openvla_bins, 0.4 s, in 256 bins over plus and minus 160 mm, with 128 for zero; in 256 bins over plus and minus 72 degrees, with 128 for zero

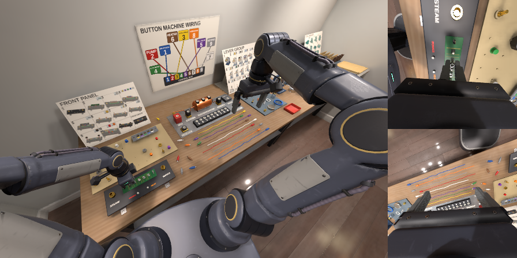R 222 -91 542, 0 66 75, -95 23 -20, 110. L -294 246 617, 0 65 76, -53 -64 55, 11. Base. Camera 705, 0 -66 -75

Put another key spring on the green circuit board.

128 128 128 128 128 128 255 128 133 133 128 128 128 0 128 128 128
